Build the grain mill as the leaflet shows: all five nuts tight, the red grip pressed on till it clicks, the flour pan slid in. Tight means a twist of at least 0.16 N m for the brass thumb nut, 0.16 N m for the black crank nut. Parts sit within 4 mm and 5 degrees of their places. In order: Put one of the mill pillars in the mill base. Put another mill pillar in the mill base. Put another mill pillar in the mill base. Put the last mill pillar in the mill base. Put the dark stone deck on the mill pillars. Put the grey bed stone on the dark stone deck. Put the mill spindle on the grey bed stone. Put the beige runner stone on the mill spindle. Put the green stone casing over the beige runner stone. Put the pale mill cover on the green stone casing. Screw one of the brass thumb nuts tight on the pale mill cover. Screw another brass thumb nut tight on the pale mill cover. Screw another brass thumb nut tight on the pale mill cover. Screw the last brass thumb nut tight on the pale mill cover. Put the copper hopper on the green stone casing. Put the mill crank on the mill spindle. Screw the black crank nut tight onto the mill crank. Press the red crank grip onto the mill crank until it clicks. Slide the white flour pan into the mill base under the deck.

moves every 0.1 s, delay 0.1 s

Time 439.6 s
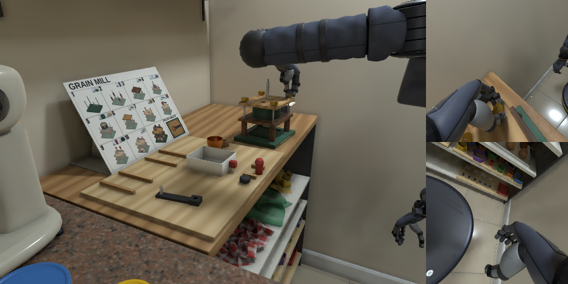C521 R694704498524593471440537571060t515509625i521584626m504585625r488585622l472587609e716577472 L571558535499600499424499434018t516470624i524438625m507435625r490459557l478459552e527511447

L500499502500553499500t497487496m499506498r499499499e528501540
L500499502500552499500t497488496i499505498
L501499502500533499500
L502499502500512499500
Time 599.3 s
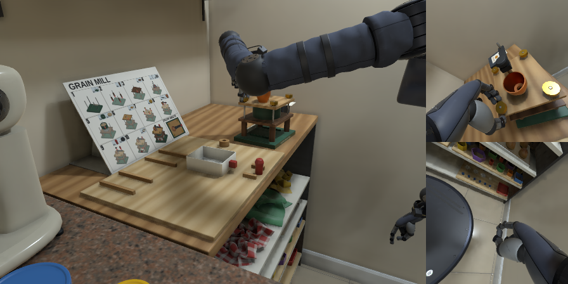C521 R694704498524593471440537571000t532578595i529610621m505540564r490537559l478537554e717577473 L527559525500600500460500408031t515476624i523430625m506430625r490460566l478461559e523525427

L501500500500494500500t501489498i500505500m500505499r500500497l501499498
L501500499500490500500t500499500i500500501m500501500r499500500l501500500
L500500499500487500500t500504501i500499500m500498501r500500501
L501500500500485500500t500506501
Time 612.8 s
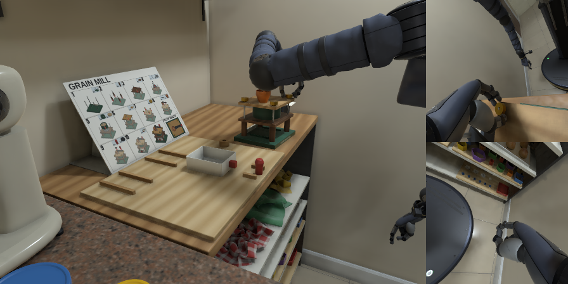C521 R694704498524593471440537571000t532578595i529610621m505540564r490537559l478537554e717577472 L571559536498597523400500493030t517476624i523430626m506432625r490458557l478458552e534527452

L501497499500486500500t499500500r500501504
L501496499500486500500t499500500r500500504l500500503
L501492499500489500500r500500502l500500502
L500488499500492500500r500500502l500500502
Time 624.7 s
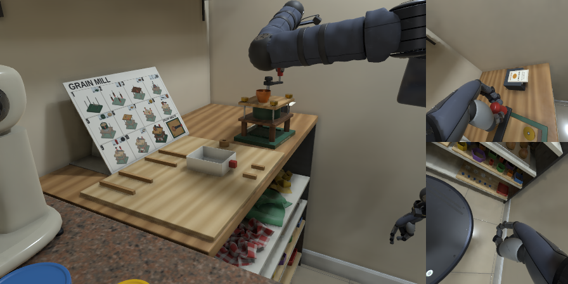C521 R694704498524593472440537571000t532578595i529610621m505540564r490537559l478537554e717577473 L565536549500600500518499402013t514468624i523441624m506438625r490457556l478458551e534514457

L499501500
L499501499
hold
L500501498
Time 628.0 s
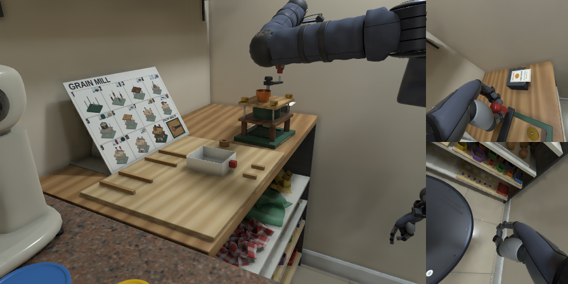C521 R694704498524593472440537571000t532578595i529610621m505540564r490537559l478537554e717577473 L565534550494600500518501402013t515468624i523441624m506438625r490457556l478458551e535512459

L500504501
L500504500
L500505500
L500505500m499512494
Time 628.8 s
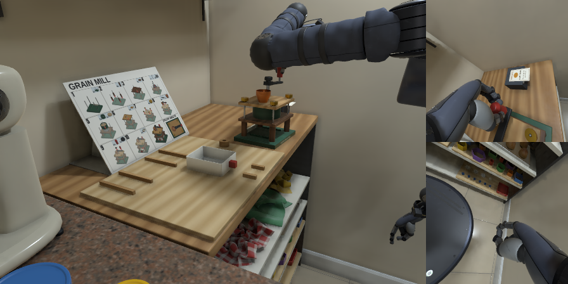C521 R694704498524593471440537571000t532578595i529610621m505540564r490537559l478537554e717577473 L565538550494600499518500402013t515468624i523441624m506439625r490457556l478458551e535514459

hold
L499505500500500499500t502473490i498510497m500515493
L498510500500500498500t502470487i498512495m499517491e497503495
L498510499500500498500t502469487i498513495
L499507500
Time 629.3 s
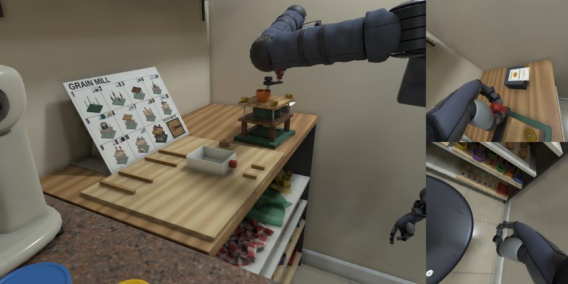C521 R694704498524593472440537571000t532578595i529610621m505540564r490537559l478537554e717577473 L565540550496600499518500402013t515467624i523441624m506439625r490457556l478458551e535515458

L500507500m500518491
L500507500t501474489i498510496m501517492
L500507499t499481493i498506498m502515494
L499508499t499479491i498508497m503516492
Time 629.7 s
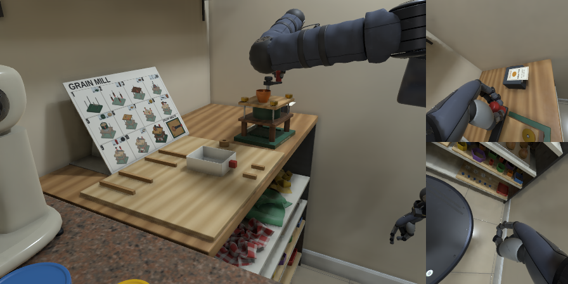C521 R694704498524593471440537571000t532578595i529610621m505540564r490537559l478537554e717577473 L565543550497600500518500402009t516465623i524443624m503439624r490457556l478458551e534516457

Lt499477491i498509497m502517492
Lt499477490
Lt499478491m499517492
Li498508497m498516493
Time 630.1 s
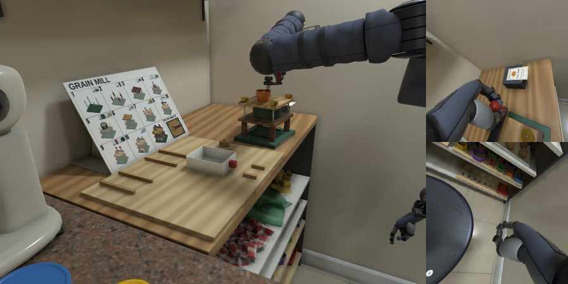C521 R694704498524593472440537571000t532578595i529610621m505540564r490537559l478537554e717577473 L565544550497600500518501402010t516465623i523442624m507437625r490457556l478458551e535517457

Lt498480492i498507497m498515493
L497500498t498482493
L497496498t498484494i499506498
L497494497m500514494
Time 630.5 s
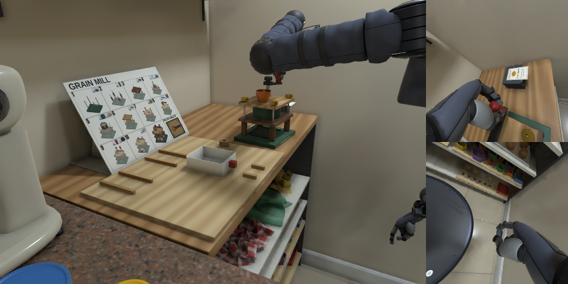C521 R694704498524593471440537571000t532578595i529610621m505540564r490537559l478537554e717577473 L565544550497600500518500402010t515465623i523442624m506437625r490457556l478458551e534517457

L497492497t498485494i499505498m500515493
L498491498t497488496i499503499m500514494
L499491498t497491497i499501499m500512495
L500494499m500511495
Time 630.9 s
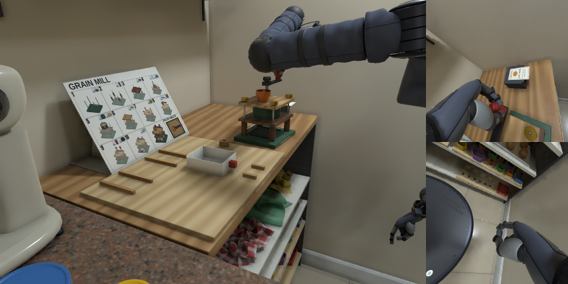C521 R694704498524593472440537571000t532578595i529610621m505540564r490537559l478537554e717577473 L564540549497600500518500402011t515467624i523443624m507438625r490457556l478458551e534515457

Li500499500
L500498500t499486495i500500501m499511495
Lt499484495i500501500m499512495
L500499500t499483494i499504499
L500503501500499500500m499513494
L499506501500497500500
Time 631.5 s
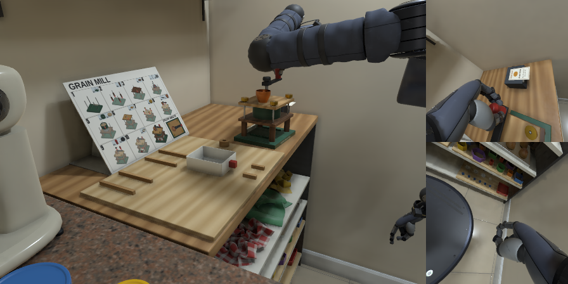C521 R694704498524593471440537571000t532578595i529610621m505540564r490537559l478537554e717577473 L563539549497600499518500402012t514467624i523442624m507438625r490457556l478458551e534515457

L496504501500495500500t499486496i500501500m499511495
L493501501500493500500t498490497i500500499m499510496
L492500501500493500500i500501500
L494500500500495500500
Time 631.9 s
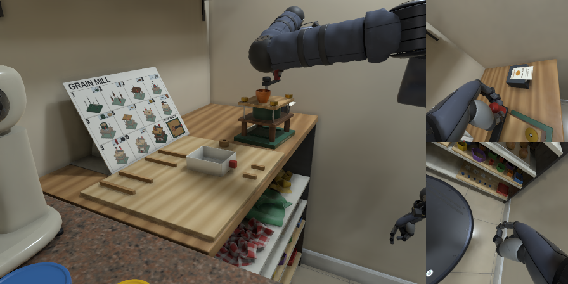C521 R694704498524593471440537571000t532578595i529610621m505540564r490537559l478537554e717577473 L562541550497600500525500403012t514467624i523442624m506438625r490457556l478458551e534516457

L498501499t499488496i499503499m500512494
L501501498499502501500t499486496i499504499m500513494
L503502498499505501500t499484494i499504498m499514493
L504502498499506500500m499513494
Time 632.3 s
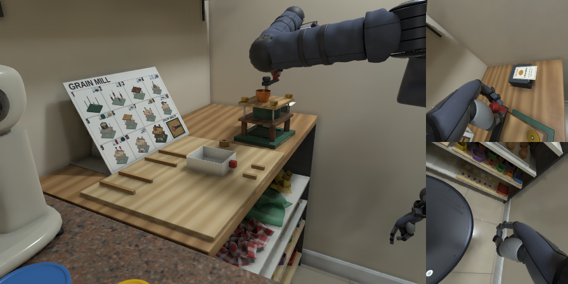C521 R694704498524593471440537571000t532578595i529610621m505540564r490537559l478537554e717577473 L561541550497600499528500404012t515467624i523442624m507438625r490457556l478458551e534515457

L505502498499506500500
L504501499499504501500t499490497i500501500m500509496
Lt500497499m500503499
L501500500500501500500t500501500i500499500m500499500
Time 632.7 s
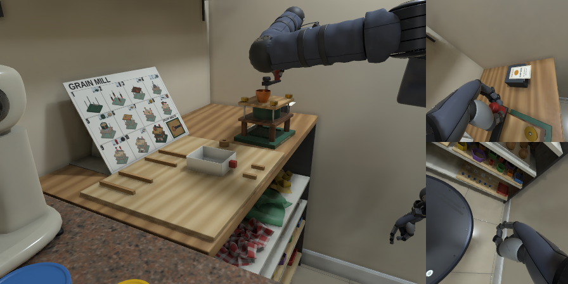C521 R694704498524593472440537571000t532578595i529610621m505540564r490537559l478537554e717577473 L563541549496600498521499402012t515467624i523442624m507438625r490457556l478458551e534516457

L500500500t500502500i500498500m500498500
Lt500503500i500496500m500497500
Lt500504500i500496500m500496500
Lt500508501i500491501m499493500r500502504l501501504
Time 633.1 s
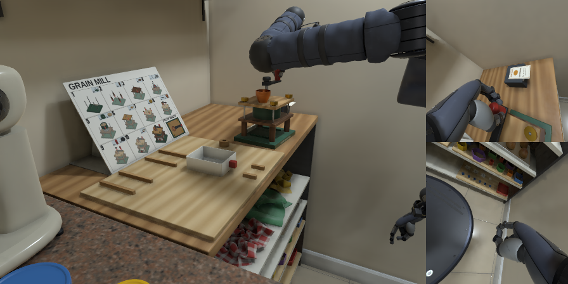C521 R694704498524593472440537571000t532578595i529610621m505540564r490537559l478537554e717577473 L563541549496600498520499402017t515469624i523440624m507435626r490457556l478458551e534516457

Li500492501r500501503l500501503
Li500493501r500502507l501502506
Lt500502500m500499500r500501504l500501503
Ll500500503
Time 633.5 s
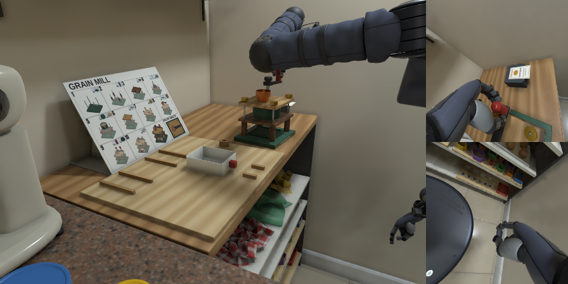C521 R694704498524593471440537571000t532578595i529610621m505540564r490537559l478537554e717577473 L563541549496600498520499402032t515477625i523431625m506428626r490459560l478460554e534516457

Lr500500502l500500502
Lr500500502
Li501499500r500500502
Lr500500502l501500501
Lr500500502
Ll501500501
hold
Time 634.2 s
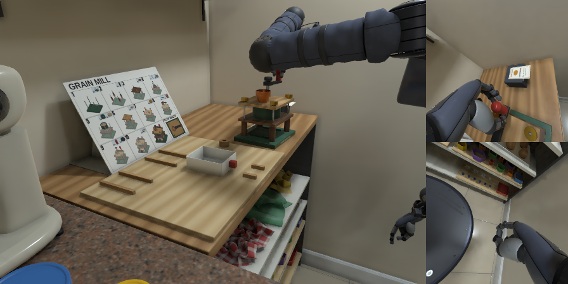C521 R694704498524593471440537571000t532578595i529610621m505540564r490537559l478537554e717577473 L563541549496600498520499402034t515477624i524429625m506428626r490460566l479461559e534516457

hold
hold
Lt500503500i500498500m500498500
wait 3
L500495500
L500486500
L499473499
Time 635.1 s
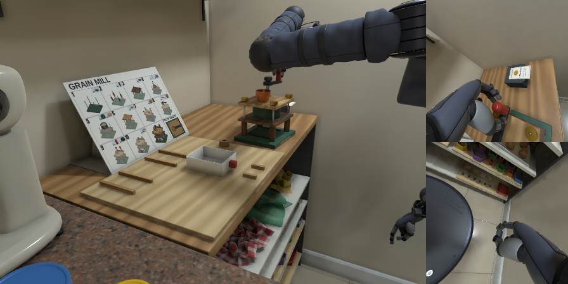C521 R694704498524593471440537571000t532578595i529610621m505540564r490537559l478537554e717577473 L563540549496600498520499402038t515480624i524427625m506426626r490460566l479461559e534515458

L498460497500499500500
L493462488500497501500t501496500i499502500m500502500e495475498
L484474474499494504500t501491499i499504500m500504499r500500498l500500499e487483484
L475493463499492505500t500498500i500501500m500501500r500501500l500501500e482495473
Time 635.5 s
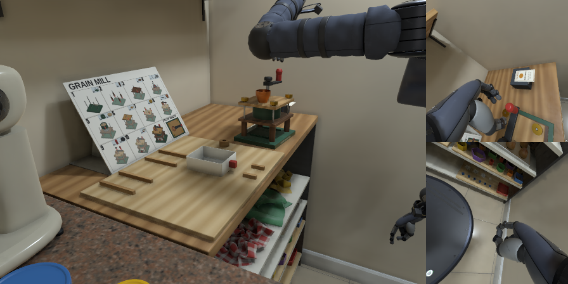C521 R694704498524593471440537571000t532578595i529610621m505540564r490537559l478537554e717577473 L561525546494600498523500403036t515478624i524428625m506427626r490460566l479461559e533507458

L472510459499492505500t500493499i500504499m500504499r500500499l500500499
L473522459498495505500t500500501i500503500m500503500r500500501l500500501
L475524460497499505500t500496499m500503499r500499500l500499500
L477524460498503505500t500501500m500502500r500500501l500500501
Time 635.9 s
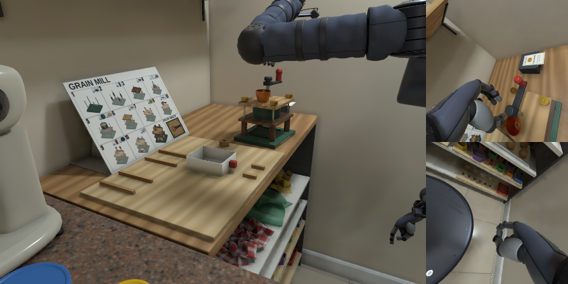C521 R694704498524593472440537571000t532578595i529610621m505540564r490537559l478537554e717577473 L549530528487599495532500405026t515473624i523432625m506431625r490460565l479461559e525509444

L477524459498507505500t500501500
L477524457498511505500
L477524456498514505500
L478524457499516505500
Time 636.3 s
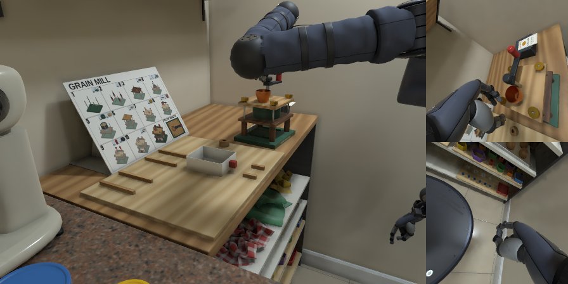C521 R694704498524593471440537571000t532578595i529610621m505540564r490537559l478537554e717577473 L540539512479598495522500403026t515473624i523432625m506433625r490460566l478461560e520514422

L478524458500516505500e502498434
L477524458500516505500
L476524458500516505500
L475525459500516505500
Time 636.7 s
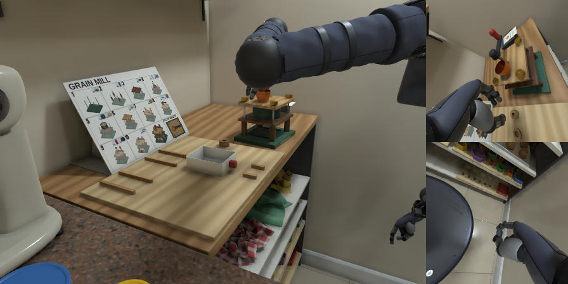C521 R694704498524593471440537571000t532578595i529610621m505540564r490537559l478537554e717577473 L530550494471596501498500400026t515474624i523432625m506433625r490460566l478461560e520514394

L474526460501516505500
L473527462501516505500
L474530464501516506500
L476534468502515506500
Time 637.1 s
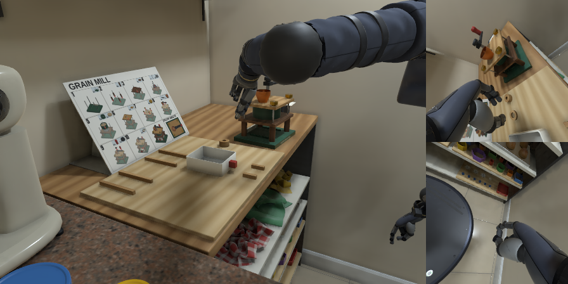C521 R694704498524593472440537571000t532578595i529610621m505540564r490537559l478537554e717577473 L517562475464593511472500404026t515474624i523432625m506433625r490460566l478461560e528508370

L481537475503514506500
L487535483503512505500
L493528492502509504500
L498517497
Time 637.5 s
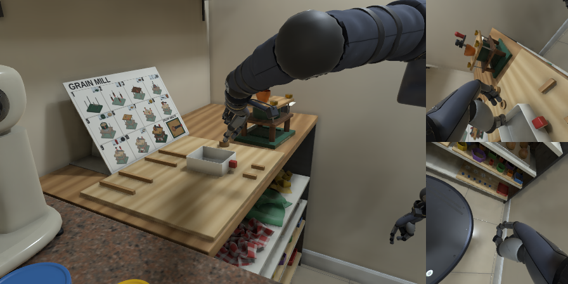C521 R694704498524593472440537571000t532578595i529610621m505540564r490537559l478537554e717577473 L510577465460589522454501411026t515474624i523432625m506433625r490460566l478461560e533505363

L500506500500502501500
hold
hold
L501500500
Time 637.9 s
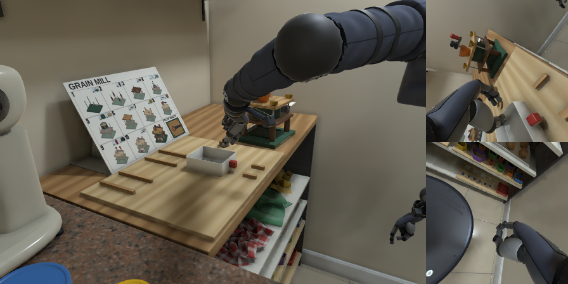C521 R694704498524593472440537571000t532578595i529610621m505540564r490537559l478537554e717577473 L510580465459588523451500413026t515474624i523432625m506433625r490460566l478461560e532506363

L501503500
L502508500
L502513500
L501516500
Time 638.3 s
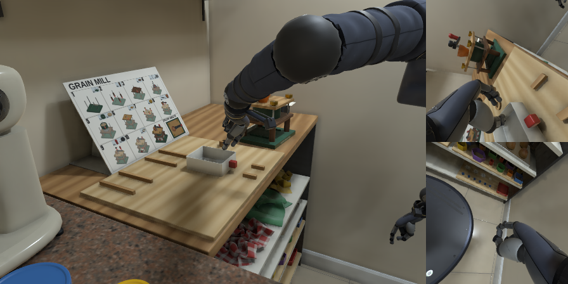C521 R694704498524593472440537571000t532578595i529610621m505540564r490537559l478537554e717577473 L510582465459588523451500413026t515474624i523432625m506433625r490460566l478461560e532507363

L500516500
L500513500
L500508500
hold
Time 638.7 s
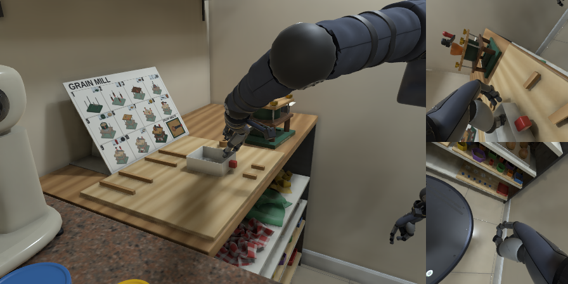C521 R694704498524593472440537571000t532578595i529610621m505540564r490537559l478537554e717577473 L510588465459588523451500413026t515474624i523432625m506433625r490460566l478461560e531509365

hold
hold
Lt500495500i500505500m500504500
hold
L500500499i500505500m500504500
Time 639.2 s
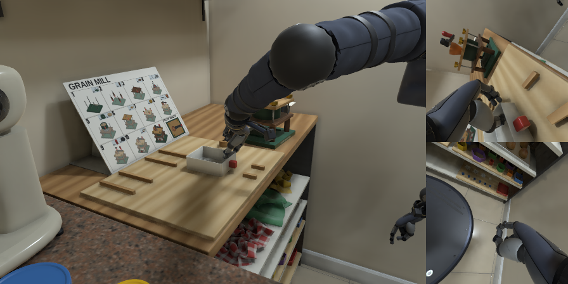C521 R694704498524593472440537571000t532578595i529610621m505540564r490537559l478537554e717577473 L510589465459588523451500413025t515473624i523433625m506434625r490460566l478461560e531510365

Lt500496500i500505500m500504500
Lt500496500i500505500m500504500
Lt500496500i500505500m500504500
Lt500496500i500506500m500504500
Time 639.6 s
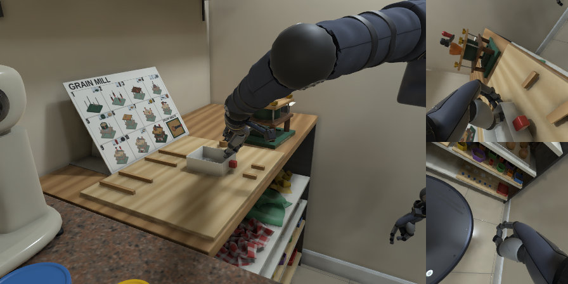C521 R694704498524593472440537571000t532578595i529610621m505540564r490537559l478537554e717577473 L510589465459588523451500413011t515466624i523441626m506440625r490460566l478461560e531509365

Lt500496500i500506500m500504500
Lt500496500i500506500m500504500
Lt500496500i500505499m500504500
Lt500495500i500502499m500504500
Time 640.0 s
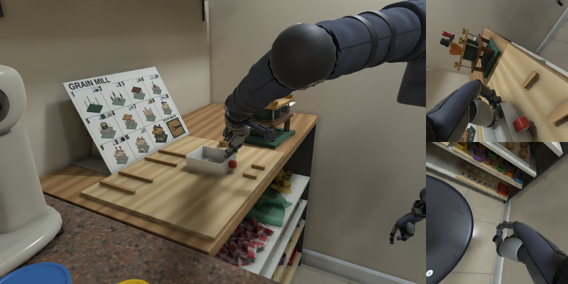C521 R694704498524593472440537571000t532578595i529610621m505540564r490537559l478537554e717577473 L510589465459588523451500413002t515463625i524447626m506444625r490460566l478461560e531509365

Lt500501500m500504500
Lt501486495i498509497m500505497r500500499l501500499
Lt503472487i496516494m499511493r500500497l501500497
Lt505461479i494520491m499515490
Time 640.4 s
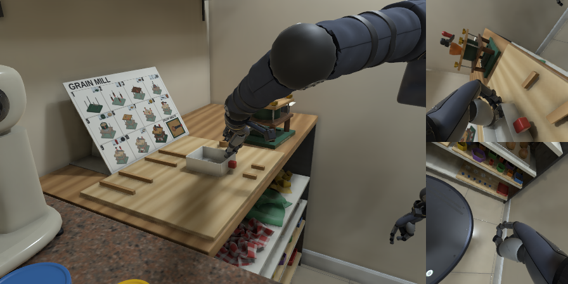C521 R694704498524593472440537571000t532578595i529610621m505540564r490537559l478537554e717577473 L510589465459588523451500413000t515462625i524448626m506448625r490460566l479461559e531509365

Lt505463479r500500497
Lt505462479i493519491m499515491r500500497l501500497
hold
Li493519490r500500497
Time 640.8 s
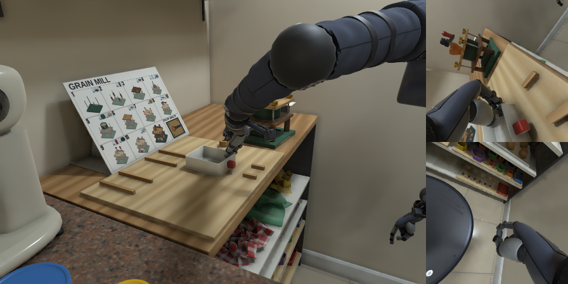C521 R694704498524593472440537571000t532578595i529610621m505540564r490537559l478537554e717577473 L510589465459588523451500413000t515460624i525449626m505448624r490460562l479461556e531509365

Lr500500497l500500498
hold
hold
L500497500r500499498l500499498
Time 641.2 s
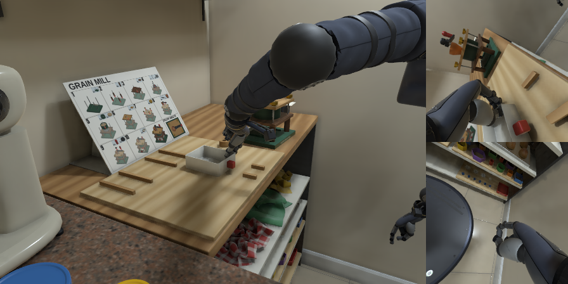C521 R694704498524593472440537571000t532578595i529610621m505540564r490537559l478537554e717577473 L510589465459588523451500413000t515460624i525449625m508448624r490460559l479461553e531509365

L500493500
L500487500
L500480500t506462479r499499499l500499499
L501477500
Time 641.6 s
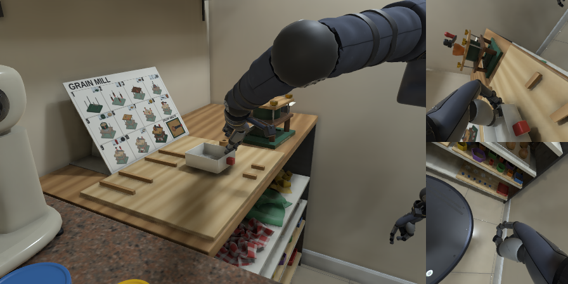C521 R694704498524593471440537571000t532578595i529610621m505540564r490537559l478537554e717577473 L510585465459588523451500413000t515460624i525450625m508448624r490460557l479460552e532508364

L500479500
L500486500r500498499l500499500
L500494500
hold
